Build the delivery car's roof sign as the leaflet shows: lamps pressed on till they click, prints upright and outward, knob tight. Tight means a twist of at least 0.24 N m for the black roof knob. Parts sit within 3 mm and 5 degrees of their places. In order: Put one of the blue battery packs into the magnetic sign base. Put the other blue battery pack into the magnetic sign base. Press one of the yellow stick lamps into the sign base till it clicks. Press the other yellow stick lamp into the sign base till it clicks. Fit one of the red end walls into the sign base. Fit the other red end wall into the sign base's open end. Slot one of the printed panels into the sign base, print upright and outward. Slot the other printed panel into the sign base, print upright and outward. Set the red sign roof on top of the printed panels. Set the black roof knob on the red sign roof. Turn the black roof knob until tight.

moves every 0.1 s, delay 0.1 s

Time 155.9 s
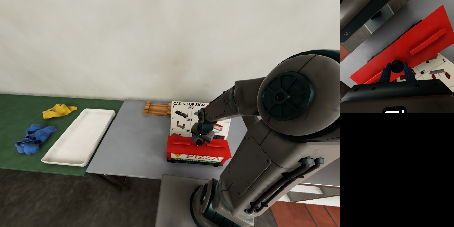C547 R539646329500600500420500561033e543518274

hold
hold
R500501501
R500503501
R500504500
R500505500
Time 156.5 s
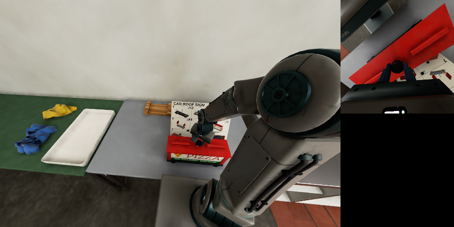C547 R540647329500600500420500561033e543518275

R500505500
R500500500
hold
hold
hold
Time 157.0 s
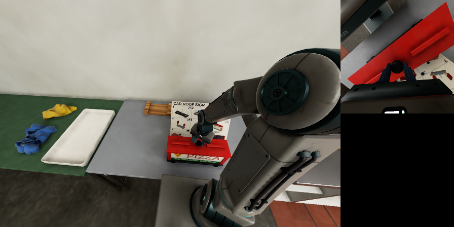C547 R540648329500600500420500561033e544518276

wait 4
R500501500
hold
hold
R500502500
hold
R501501500
R500501499
hold
R499501500
R499501501
